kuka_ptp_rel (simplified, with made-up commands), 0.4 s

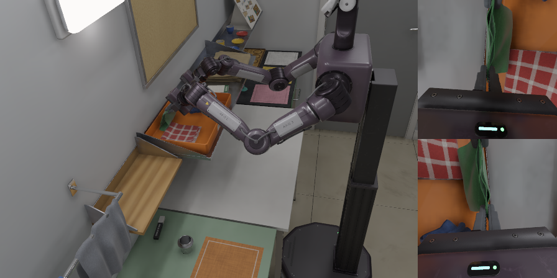R joints 52 -3 -25 70 -28 -66 -38, 747 31 481, 73 24 -64, 66 0 75, 4. L joints 57 25 -29 76 -60 -45 -7, 746 151 480, 73 -24 -64, -66 0 -75, 4. Torso joints 945. Base. Camera 117 1398 1324, 28 -75 -59, -95 -28 -8

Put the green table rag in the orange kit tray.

R: PTP_REL {A1 -3.21, A2 -0.65, A3 1.61, A4 2.91, A5 -2.32, A6 -3.21, A7 0.99}
R: GRIP(0.6)
L: PTP_REL {A1 -1.74, A2 0.29, A3 1.05, A4 2.00, A5 -4.66, A6 -0.93, A7 4.09}
L: GRIP(0.0)
